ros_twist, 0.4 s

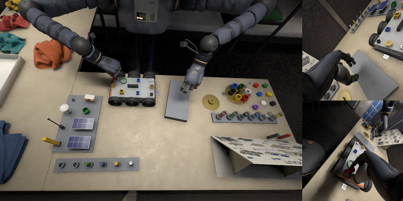R 399 -162 110, 1 -1 -100, 1 100 -1, 8, tips 15 30 124, 15 61 125, 7 44 63, -10 42 56, -22 42 51. L 479 210 134, 0 -1 -100, -91 42 0, 32, tips 15 -23 124, 24 -70 125, 6 -70 125, -10 -40 66, -21 -39 60. Base. Camera 883 -7 744, -46 6 -89, 1 100 6

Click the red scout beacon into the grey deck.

right_twist: {linear: {x: 0.001, y: 0.001, z: -0.028}, angular: {x: 0.00, y: 0.00, z: 0.00}}
right_gripper: {position: 0.000}
right_thumb: {thumb_x: 0.000, thumb_y: 0.000, thumb_z: 0.000}
right_index: {index_x: 0.000, index_y: 0.000, index_z: 0.000}
right_middle: {middle_x: 0.000, middle_y: 0.000, middle_z: 0.000}
right_ring: {ring_x: 0.000, ring_y: 0.000, ring_z: 0.000}
right_little: {little_x: 0.000, little_y: 0.000, little_z: 0.000}
left_twist: {linear: {x: 0.000, y: 0.000, z: 0.000}, angular: {x: 0.00, y: 0.00, z: 0.00}}
left_gripper: {position: 0.032}
left_thumb: {thumb_x: 0.000, thumb_y: 0.000, thumb_z: 0.000}
left_index: {index_x: 0.000, index_y: 0.000, index_z: 0.000}
left_middle: {middle_x: 0.000, middle_y: 0.000, middle_z: 0.000}
left_ring: {ring_x: 0.000, ring_y: 0.000, ring_z: 0.000}
left_little: {little_x: 0.000, little_y: 0.000, little_z: 0.000}
cmd_vel: {linear: {x: 0.000, y: 0.000}, angular: {z: 0.000}}
